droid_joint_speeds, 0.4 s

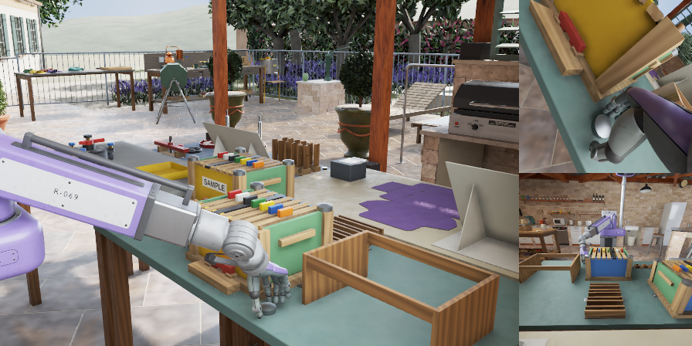R joints 36 69 67 38 -51 -83, 569 -259 796, 4 -10 -99, 91 42 0, 55, tips 15 13 122, 21 83 123, 4 82 123, -13 84 120, -28 84 106. Torso joints 691. Base. Camera -146 -1085 1398, 62 74 -25, 76 -65 0

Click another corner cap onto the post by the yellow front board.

[0.00, 0.00, 0.000, 0.00, 0.00, 0.00, 0.77, 0.000, 0.048, -0.002, 0.001, -0.026, 0.001, -0.001, -0.027, 0.001, 0.000, 0.000, 0.000, 0.000, 0.000, 0.000, 0.000, 0.000, 0.000, 0.000]
